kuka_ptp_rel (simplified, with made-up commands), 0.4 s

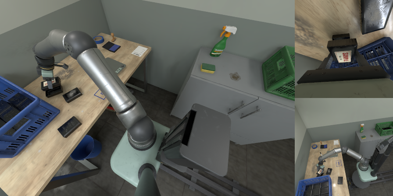R joints 25 48 28 71 8 50 -67, 731 -7 93, 29 41 -87, -82 57 0, 71. Torso joints 419. Base. Camera -37 90 615, 23 -46 -86, -90 -45 0

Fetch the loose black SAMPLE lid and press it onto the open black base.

PTP_REL {A1 -1.88, A2 3.57, A3 -0.43, A4 -5.59, A5 -0.65, A6 1.93, A7 0.26}
GRIP(69.0)
